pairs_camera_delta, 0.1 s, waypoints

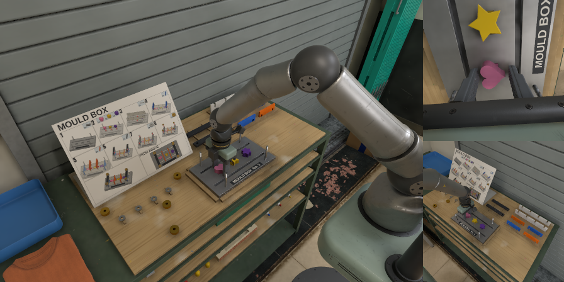R 32 102 1056, 0 77 64, 66 48 -58, 45. Camera 807, 0 -77 -64

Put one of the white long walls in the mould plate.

position x=+0 y=-8 z=-6 rotation rx=+0.0 ry=+0.0 rz=-0.1
